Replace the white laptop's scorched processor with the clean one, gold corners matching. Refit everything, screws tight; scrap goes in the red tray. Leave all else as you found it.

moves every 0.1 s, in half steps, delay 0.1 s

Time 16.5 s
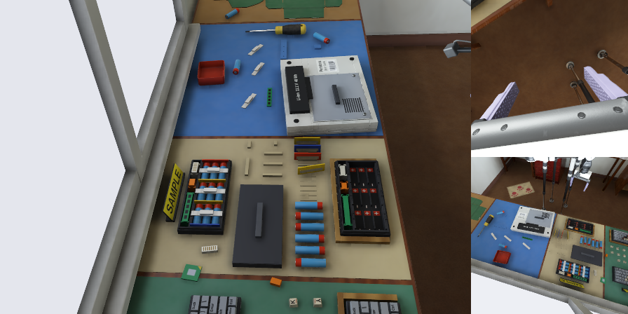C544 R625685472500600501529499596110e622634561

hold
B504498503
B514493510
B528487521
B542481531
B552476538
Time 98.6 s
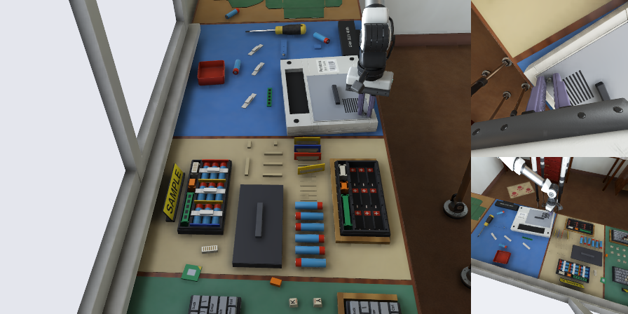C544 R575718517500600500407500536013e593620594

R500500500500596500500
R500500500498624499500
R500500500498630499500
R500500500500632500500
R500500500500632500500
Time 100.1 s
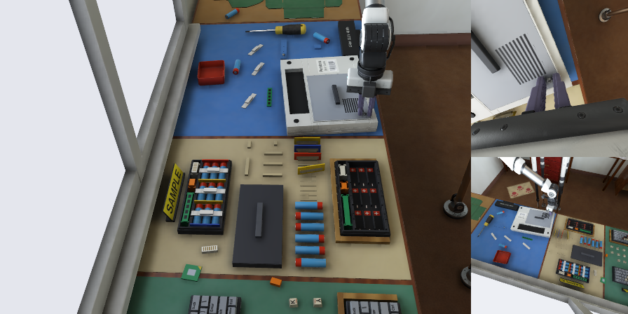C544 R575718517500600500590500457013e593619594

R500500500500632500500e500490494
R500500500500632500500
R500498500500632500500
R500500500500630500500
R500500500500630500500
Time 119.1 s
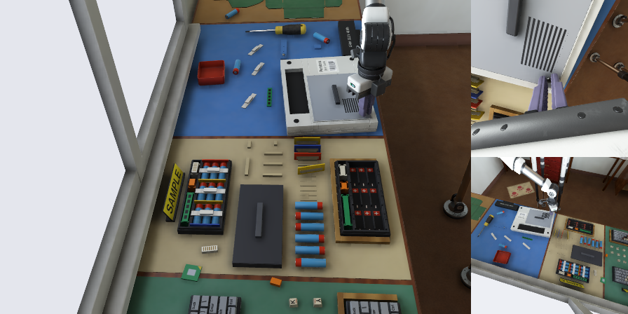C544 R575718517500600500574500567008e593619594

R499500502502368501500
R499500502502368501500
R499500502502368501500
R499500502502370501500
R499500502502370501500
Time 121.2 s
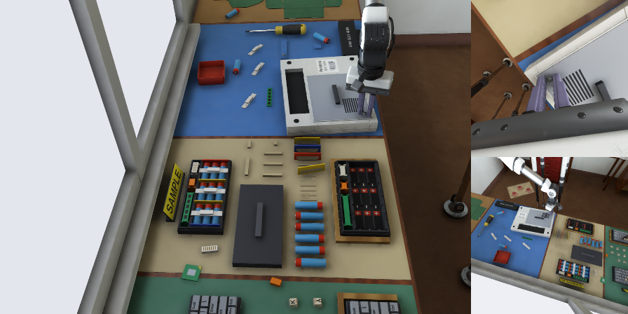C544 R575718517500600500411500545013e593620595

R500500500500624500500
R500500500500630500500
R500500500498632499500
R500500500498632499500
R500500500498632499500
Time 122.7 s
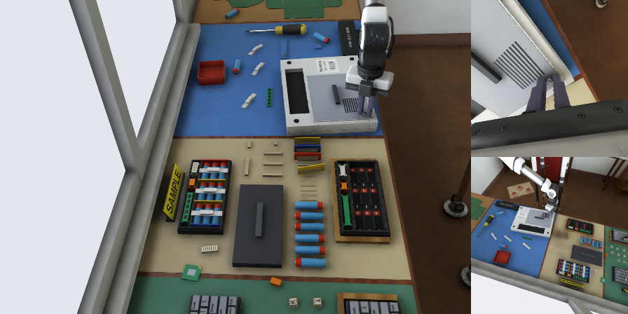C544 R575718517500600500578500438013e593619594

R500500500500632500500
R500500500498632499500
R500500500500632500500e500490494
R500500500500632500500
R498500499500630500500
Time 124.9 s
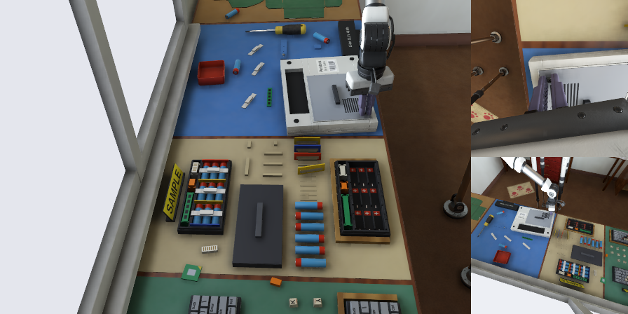C544 R575718517500600500404500471008e593616593

R500500500502372501500
R500500500502368501500
R500500500502368501500
R500500500500368500500
R500500500500370500500
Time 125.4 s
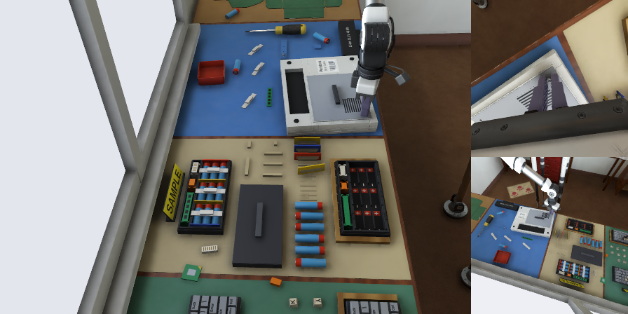C544 R575718517500600500484500401008e593617593

R500500500500370500500
R500500500500368500500
R500500500500368500500
R500500500500368500500
R500500500502370501500
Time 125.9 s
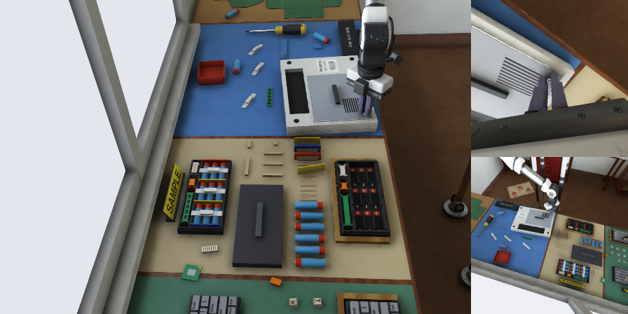C544 R575718517500600500582500443008e593619594

R500500500502370501500
R500500500502368501500
R500500500500368500500
R500500500500368500500
R500500500500370500500
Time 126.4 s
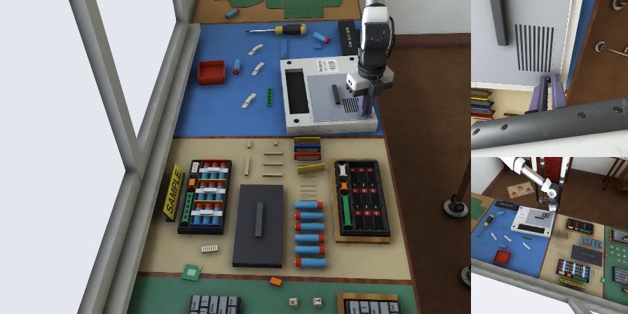C544 R575718517500600500587500549008e593619594

R500500500502368501500
R500500500502368501500
R500500500502368501500
R500500500501370498500
R500500500501370498500
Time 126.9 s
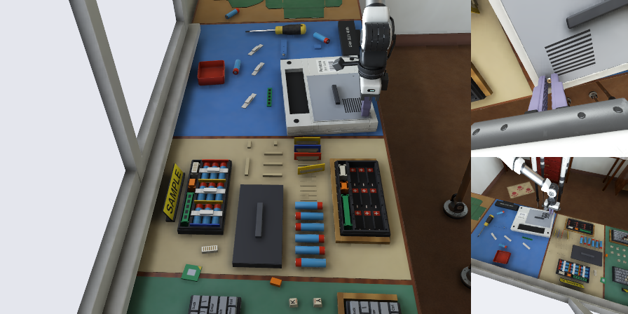C544 R575718517500600500493500600008e593619595

R500500500500368500500
R500498500502368501500
R500496500502368501500
R500496500502396501500
R500498500500444500500
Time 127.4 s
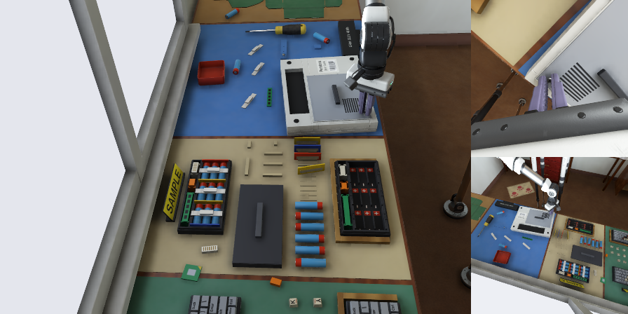C544 R575717517500600500409500541008e593620595

hold
R499500502500498500500
hold
hold
R499490502500502500500
R496480507500508500500
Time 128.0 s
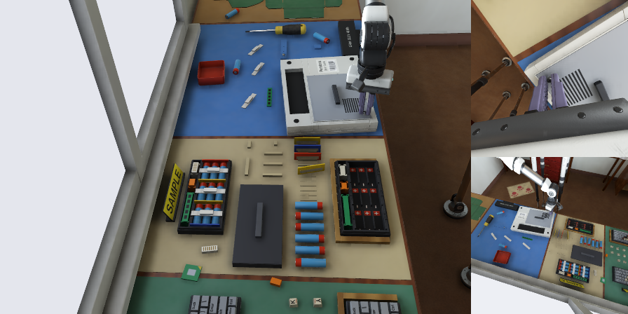C544 R575717517500600500406500534008e594619595

R485478529500524500500
R474486554500544500500
R464494572500570500500
R463498576498588499500
R463500576498600499500
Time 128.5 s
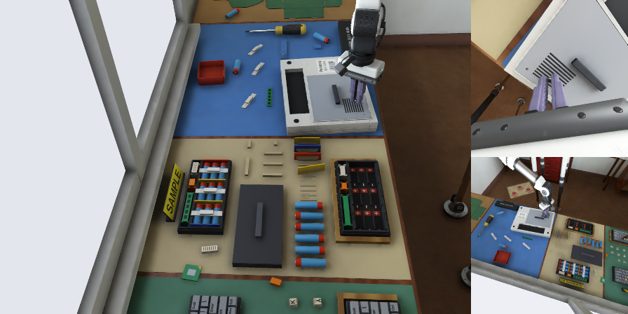C544 R569714530500600500430500572008e601616604

R461502575500602500500
R461500575500602500500
R463500576500600500500
R463500576500600500500
R463502576500600500500
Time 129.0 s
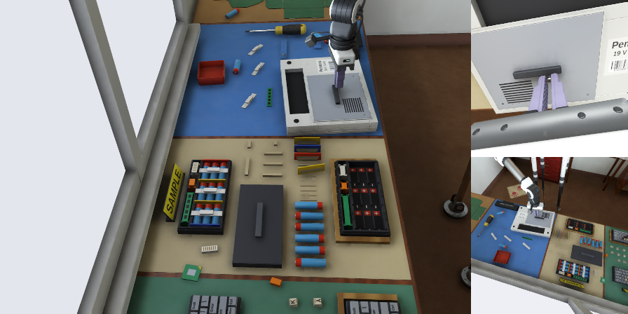C544 R559714548500600500510500599008e608615611

R463500576500602500500
R463500576500602500500
R464500575500602500500e515492510
R463502576500602500500e510492506
R463500576500602500500e509492505
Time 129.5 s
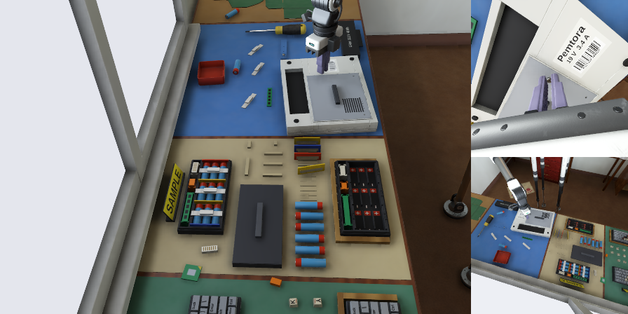C544 R550714567500600500583500555008e613613615

R463500576500602500500e507496504
R463500574500600500500e506502505
R464500575500600500500e508524515
R464502575500602500500e508524515
R463502576500602500500
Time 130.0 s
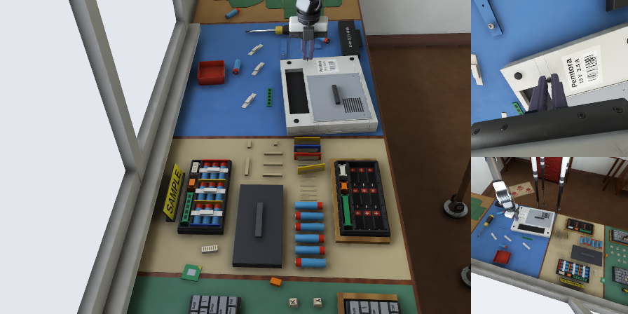C544 R541714586500600499596500471008e615616618

R463500576501602498500
R464500575501602498500
R464502575502602501500
R464504575502600501500
R463508574502592501500
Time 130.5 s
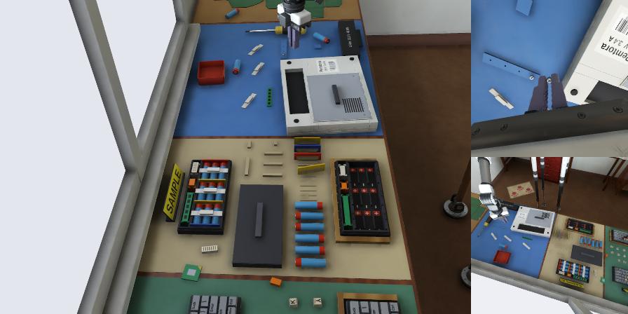C544 R532714605500600500539500408008e613619616

R467518569500580500500
R475536550500562500500
R487550531501542498500
R492544512503522500500
R498528506
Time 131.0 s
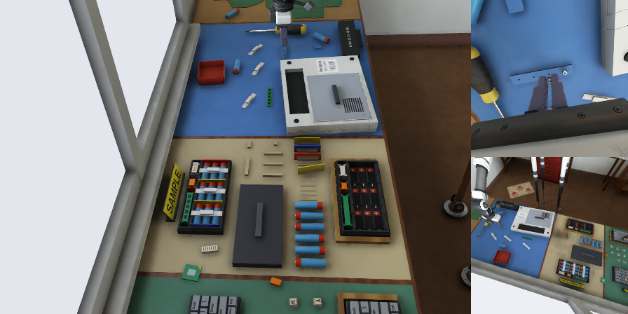C544 R526722616501600500491500400008e608627614

R500512500
hold
hold
hold
R499500502
R499502502
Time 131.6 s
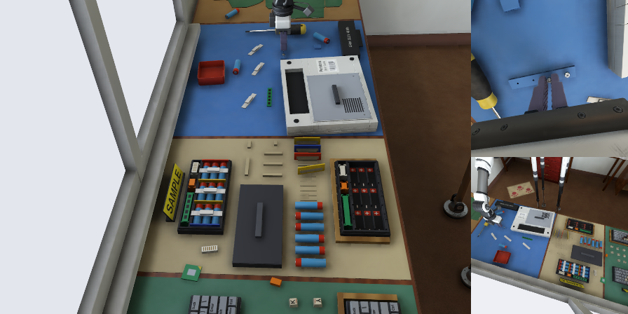C544 R526724616500600501491501400008e607628614

R500506500
R501508498
R501506498
R501508498
R501510498
R500514500
hold
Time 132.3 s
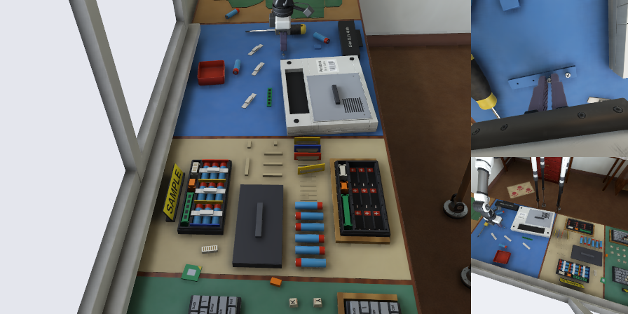C544 R526724616500600501491501400008e607629614

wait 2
R500510500
R500506500
R500500500
R500496500
hold
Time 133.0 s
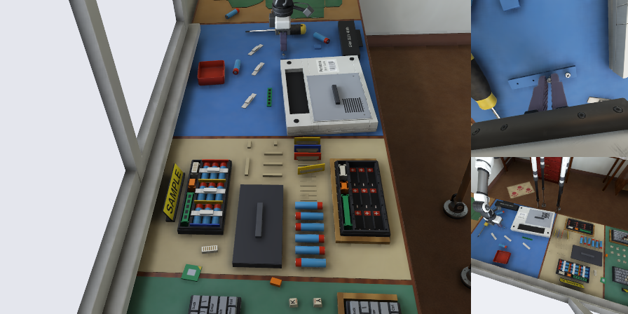C544 R526724616500600500491500400008e607628614

hold
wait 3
R497500500
R500504500
R501508498
R503508500
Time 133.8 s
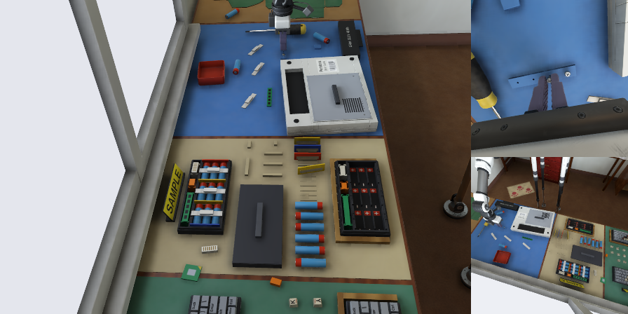C544 R526724616500600500491500400008e607629614

R502506501
R500506500
R500506500
hold
hold
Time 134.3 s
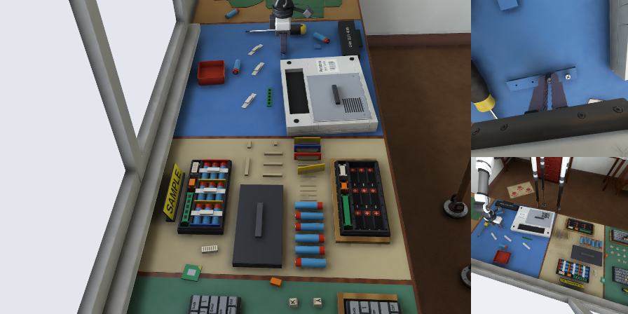C544 R526725616500600500491500400008e607629614

R499502502500500500510
R499502502500500500507
hold
R500502500
hold
R500488500
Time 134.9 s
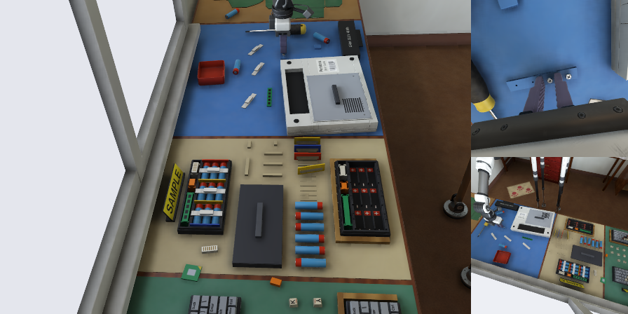C544 R526726616500600500491500400015e607630614

R500478500
R500480500
hold
hold
hold
R504474490500484500511
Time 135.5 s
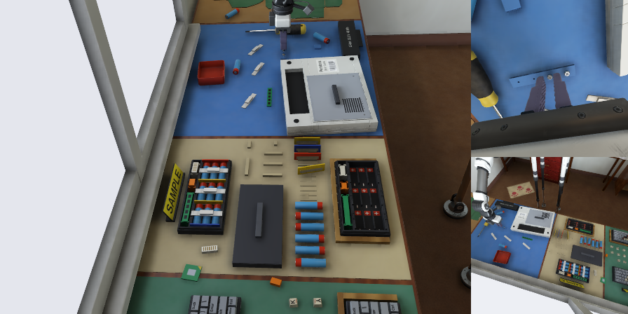C544 R526723616500600500491500400015e608628614

R510452477499468502500
R522446445499452502500
R535466414500446500500
R540482392500440500500
R546494389500440500500
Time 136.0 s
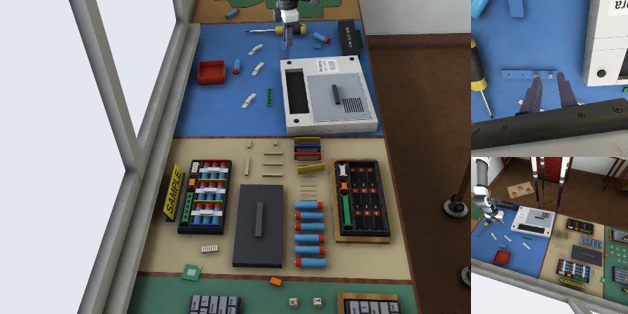C544 R531714604499600500524501403026e612617616

R549498386498440499500e507492504
R546500386498440499500e502500501
R546500386498440499500
R546498386500440500500
R547498385500440500500
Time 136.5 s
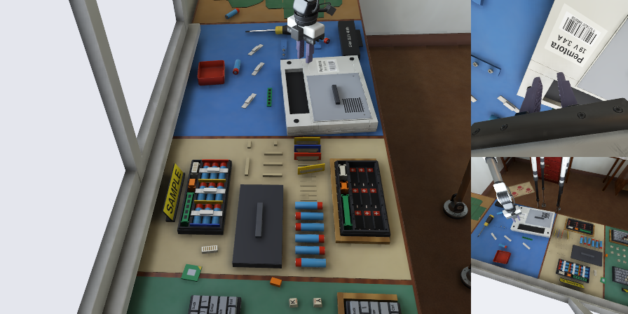C544 R543714575500600500570500428026e612614614

R546500383500440500500
R546500386500442500500
R546500389498442499500
R542500399498442499500
R538502411500446500500
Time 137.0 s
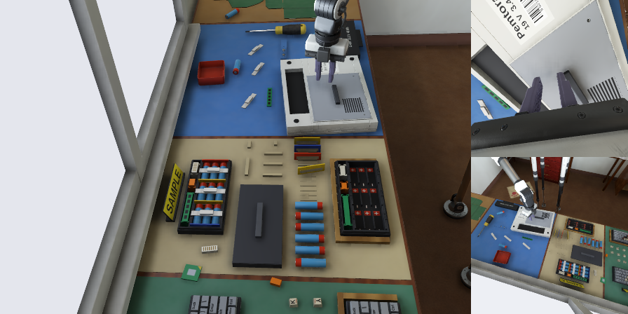C544 R554714547500600500596500472026e604613607

R525504437500458500500
R514506462500474500500
R505506485498488499500
hold
hold
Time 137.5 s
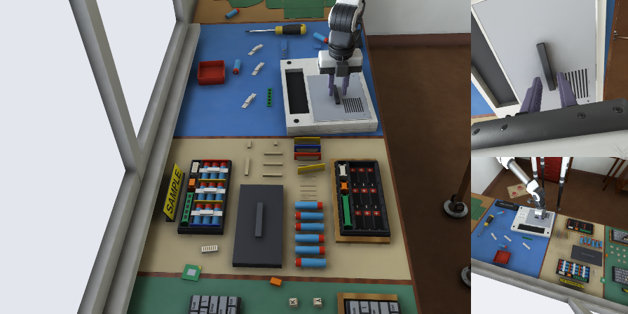C544 R559715536500600500600500499026e601615603

R500500500
hold
R501504498
R500510497
R500516497
R500520497
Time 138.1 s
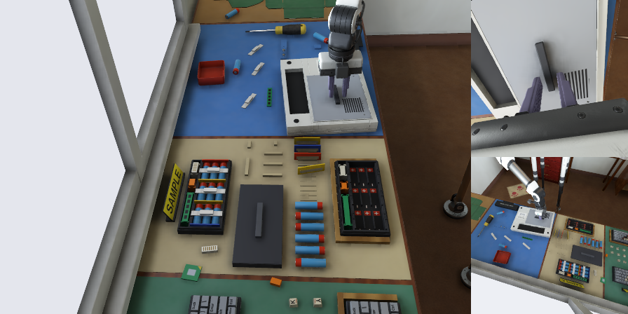C544 R559717535500600500600500498026e600616603

R501516498
R500508500
hold
hold
hold
R500500500502500501474
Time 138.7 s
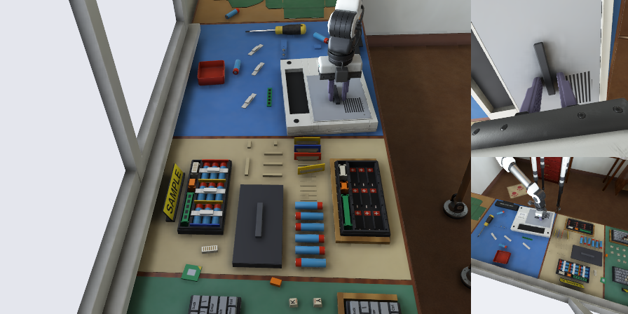C544 R559719535500600500600500498026e599617602

hold
hold
hold
hold
hold
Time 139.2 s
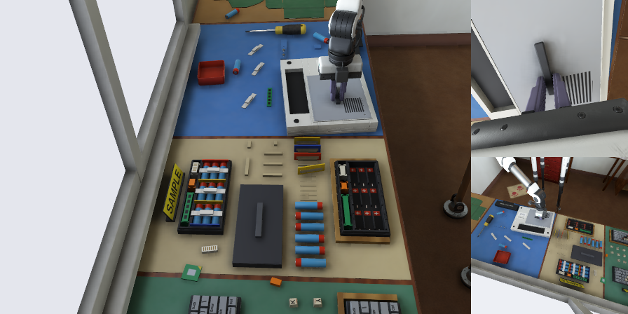C544 R559719535500600500600500498012e599617602

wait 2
R501494498
R501482498
R504470514
R508462539
R518468571498502499500e557490557
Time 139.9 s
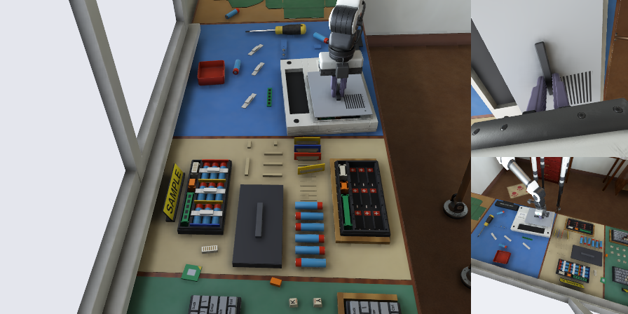C544 R560714538500600500600500498012e602613605

R524482598e575508578
R528494614500502500500e585508579
R530498621502502501500e590494567
R531500620
R530500621501504498500
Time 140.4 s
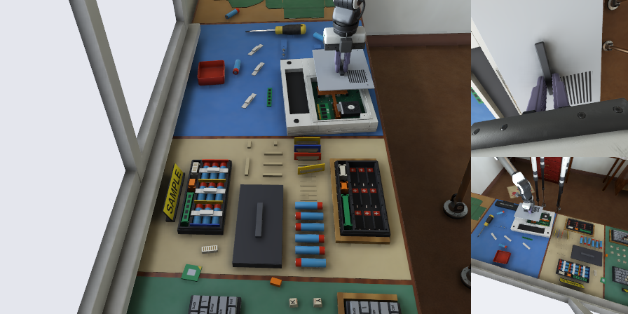C544 R567711565499600500600501497012e623613622

R530500621
R530500621
R531500620500502500500
R531500620
R531500620500504500500
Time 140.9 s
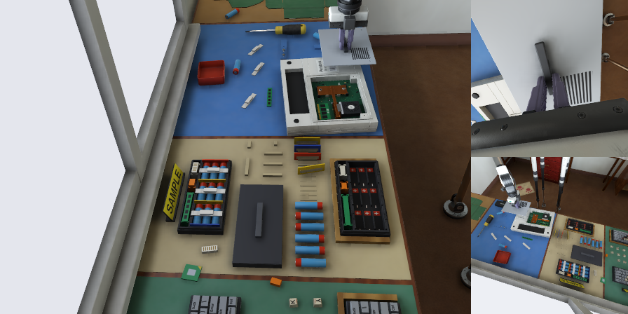C544 R575711595500600500600500494012e645612631

R531502620
R529514610
R525532590501502498500
R517546560
R508546528
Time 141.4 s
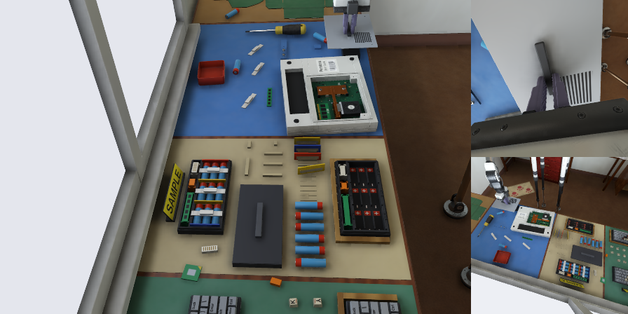C544 R581717619500600499600500492012e658616635

R502536507
R498522499
R498512499
hold
hold
